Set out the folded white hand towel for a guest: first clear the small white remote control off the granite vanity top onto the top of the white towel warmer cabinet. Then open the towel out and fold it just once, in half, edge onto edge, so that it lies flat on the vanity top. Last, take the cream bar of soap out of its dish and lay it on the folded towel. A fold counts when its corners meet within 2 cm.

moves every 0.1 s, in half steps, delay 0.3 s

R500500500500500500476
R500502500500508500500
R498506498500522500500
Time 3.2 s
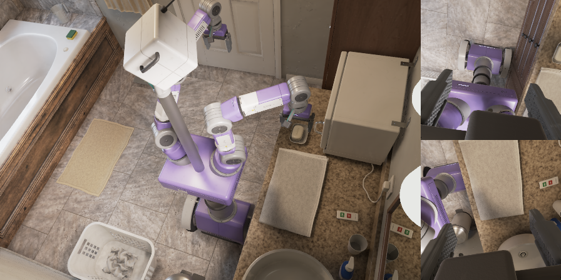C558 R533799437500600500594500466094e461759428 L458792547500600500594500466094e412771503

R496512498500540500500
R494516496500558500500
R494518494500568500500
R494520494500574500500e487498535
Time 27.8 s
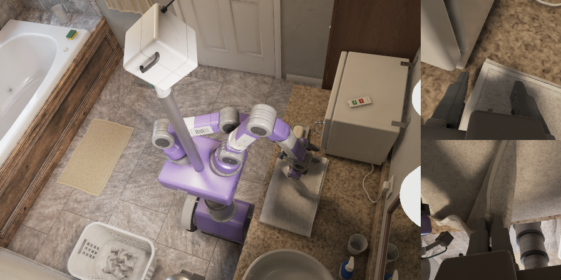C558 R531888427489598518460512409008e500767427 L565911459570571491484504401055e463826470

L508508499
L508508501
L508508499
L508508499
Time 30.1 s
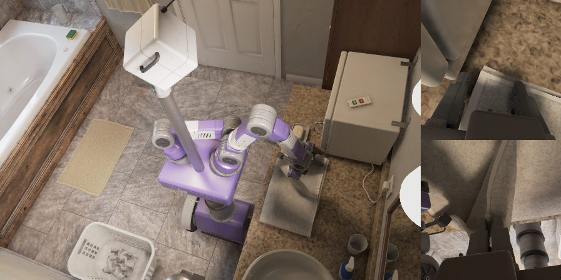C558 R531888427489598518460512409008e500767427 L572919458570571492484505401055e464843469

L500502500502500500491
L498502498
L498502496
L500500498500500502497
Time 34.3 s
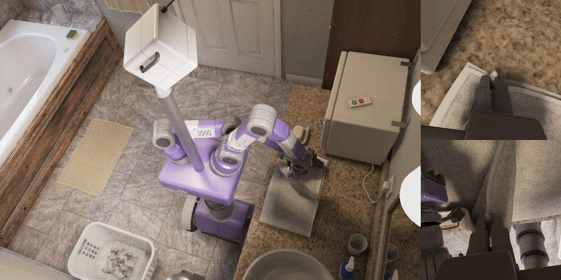C558 R531889427489598518460512409008e500767427 L570920450571570492484506401005e464843470

R487446457492510501500 L455422515485498519500
R485442453490512501500 L453416515485498519500
R482438447488516499500 L455410517485498517500
R478434440488520497500 L454404519485500513500
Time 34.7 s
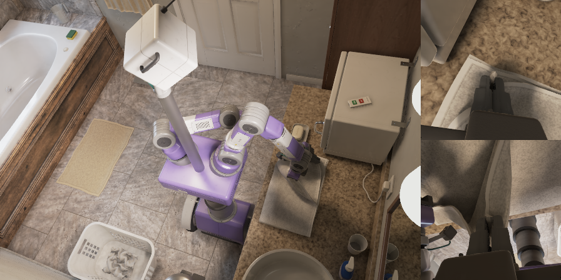C558 R528879420489598513455507411008e489762429 L562907453563577487486495401005e462826484

R475426428484526495500 L454390521485500507500
R472418418480532495500 L456376523486498505500e449434560
R468414415479534492500 L456368525486498503500e444440558
R466410419479534490500 L458366525484498501500
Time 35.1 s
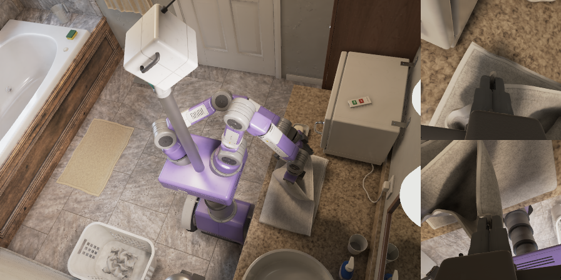C558 R525867409491599507445501416005e480760431 L553890456555581480488484402005e456815494

R467404427479534486490e454500547 L460366523484498499500
R467398435477532484500 L462364521484496495500
R466392445475530482500 L464364519483496491500
R465386451475530480500 L466364520483496489500
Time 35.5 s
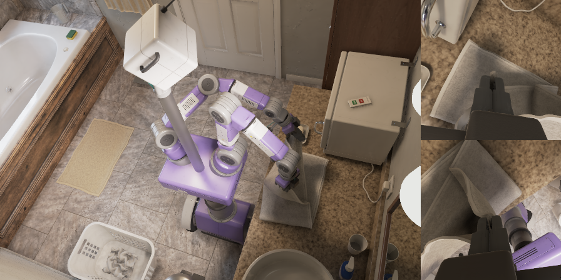C558 R518848391498600494426494433005e467758439 L544862461554580472489474404005e444801506

R463380459476528478500 L468364520483496487500e444470526
R465378463474526476500 L471364518481496487500e448474522
R464378467472526476500 L473364516481496485500e449474516
R464376469472526476500 L473362514481496483500e453476513
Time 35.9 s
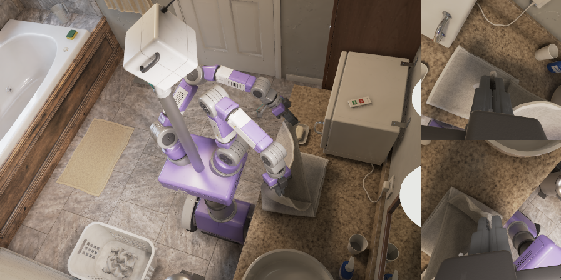C558 R509820377509596473410496456004e455760452 L534829466561571464490462408005e427788514

R466376471472524476500e476512524 L471364512479496480500e455480511
R470376474470522476500e477510518 L471364508478496478500e457482507
R470374478468520476500e488510521 L471364506478496476500e464486505
R471372482468518476500e494508522 L471364506478498476500
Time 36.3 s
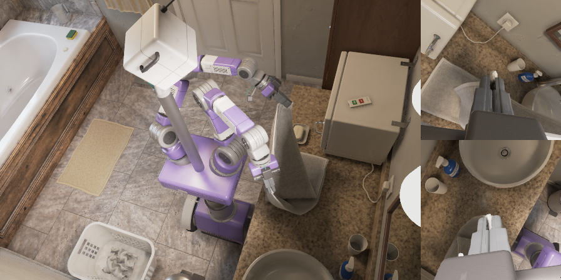C558 R502796371518587454404505472004e451762459 L529802469569559458488452413005e419784516

R473372486466516475500e485506511 L474364504476498474500
R473372488464516475500e487506507 L474362502476498472500
R471374488464516477500 L472362500476498470500
R473374488464516477500 L472364500476498470500
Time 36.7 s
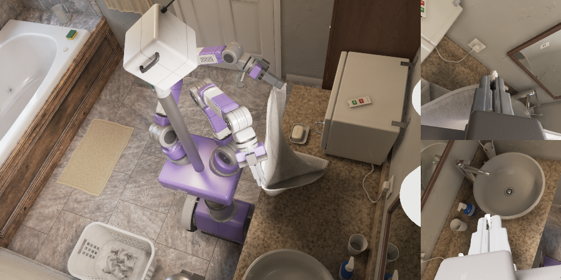C558 R495768367524569432403518484004e448763463 L522772470578539452481441421005e411780517

R477382488466514477500 L476374502478498472500
R477392488467512480500 L478386502480498476500
R481410489473510484500 L480402501484500479500
R485426489479510486500 L484420501485500483500
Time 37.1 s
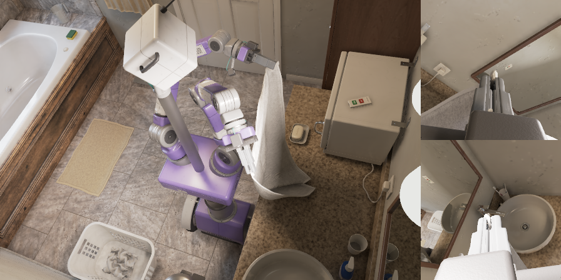C558 R489740364526544414406532488004e447764464 L516742470585513449469433432005e407777516

R491446491483508489500 L492442503489498487500
R494466494488504493500 L496460504493498489500
R496484494494502498500 L498480504
hold
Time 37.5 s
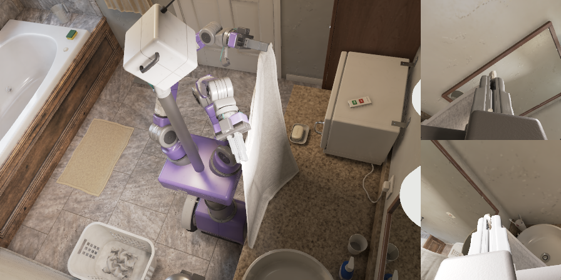C558 R485719363523523405410542488004e450763463 L511720470585493449459430441005e407775512

R500502494
hold
hold
hold
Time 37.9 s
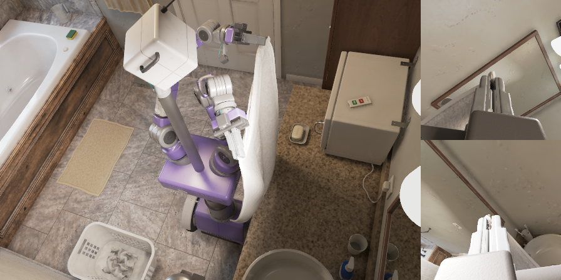C558 R484714363522517404411544488004e451763462 L510714470585487449456430443005e407774511

hold
hold
hold
hold
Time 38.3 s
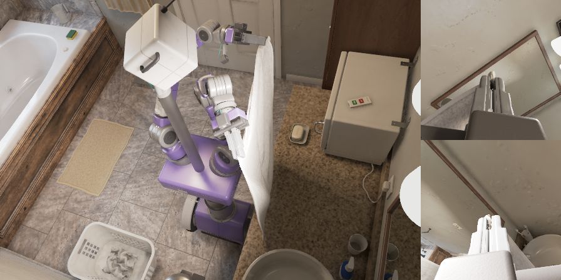C558 R484714363522517404411544488004e451762462 L510714470585487449456430443005e407774511

hold
hold
hold
hold
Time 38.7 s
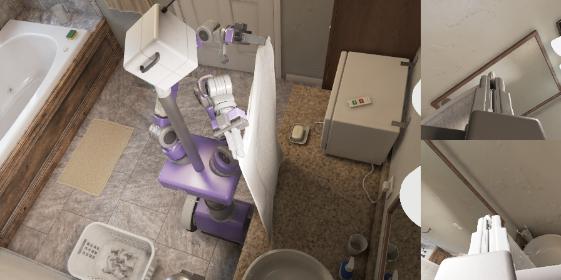C558 R484714363522517404411544488004e451762462 L510714470585487449456430443005e407774511

hold
hold
hold
hold
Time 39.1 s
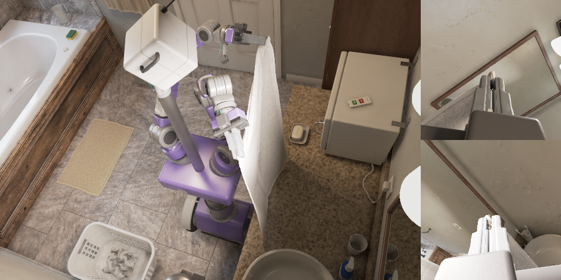C558 R484714363522517404411544488004e451762462 L510714470585487449456430443005e407774511

hold
hold
hold
hold
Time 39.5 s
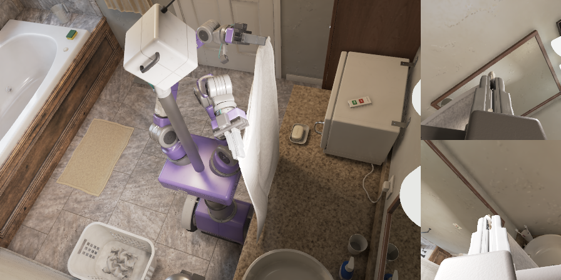C558 R484714363522517404411544488004e451762462 L510714470585487449456430443005e407774511

hold
hold
hold
hold
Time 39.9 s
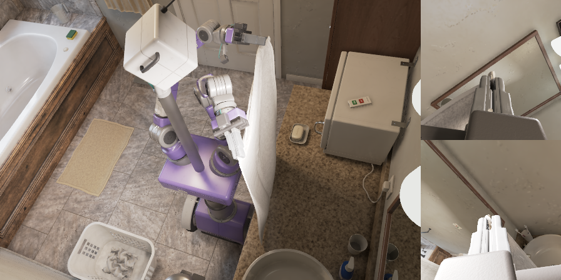C558 R484714363522517404411544488004e451762462 L510714470585487449456430443005e407774511

hold
hold
hold
hold
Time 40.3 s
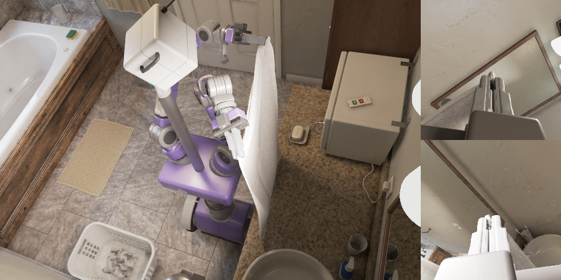C558 R484714363522517404411544488004e451762462 L510714470585487449456430443005e407774511

hold
hold
hold
hold
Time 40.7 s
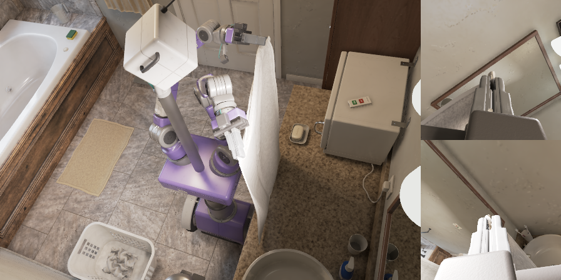C558 R484714363522517404411544488004e451762462 L510714470585487449456430443005e407774511

hold
hold
hold
hold
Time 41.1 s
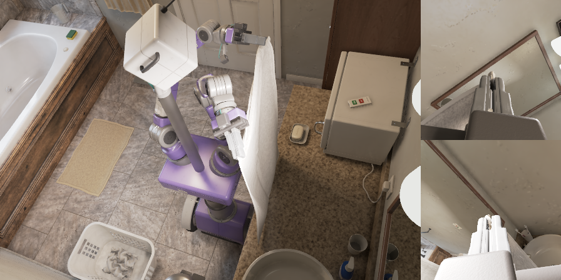C558 R484714363522517404411544488004e451762462 L510714470585487449456430443005e407774511

hold
hold
hold
hold
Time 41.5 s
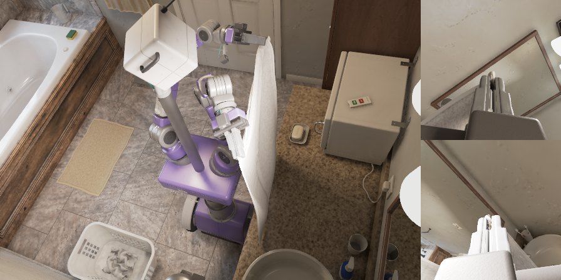C558 R484714363522517404411544488004e451762462 L510714470585487449456430443005e407774511

hold
hold
hold
R537506491500494496500 L527506494496498496500
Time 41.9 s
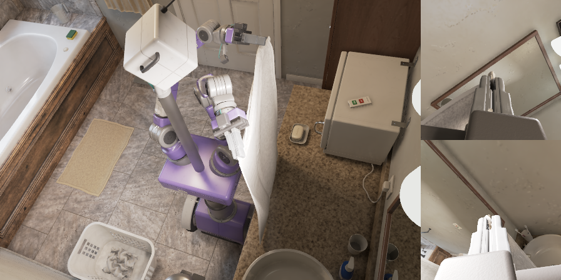C558 R484714363522517404411544488004e451762462 L510714470585487449456430443005e407774511

R575508484503486492500 L553506486491496491500
R612508472503482490500 L588508478487494491500
R633508468503480490500 L608506476487494491500
R637512468503478490500 L612508476487494489500
